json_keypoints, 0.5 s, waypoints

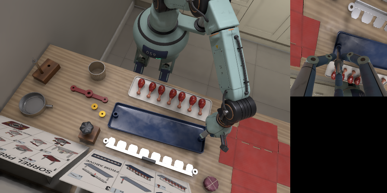R 497 322 112, -1 0 -100, -25 -97 0, 15, tips 0 -16 144, 14 8 144, -12 8 145. Base. Camera 826 71 910, -46 -5 -89, -27 96 9
{"arm": {"points": [497.6, 322.1, 232.0, 501.2, 339.2, 112.0, 492.7, 305.5, 112.0], "thumb": [0.0, -15.8, 144.4], "index": [13.7, 7.8, 144.2], "middle": [-12.2, 8.1, 144.6]}, "base": [0.0, 0.0, 0.000]}

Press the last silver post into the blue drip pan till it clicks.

{"arm": {"points": [497.6, 322.2, 244.7, 503.3, 347.8, 124.7, 490.4, 296.8, 124.8], "thumb": [0.0, -24.8, 146.4], "index": [20.7, 11.8, 146.2], "middle": [-21.2, 12.1, 146.6]}, "base": [-0.1, 0.2, 0.000]}
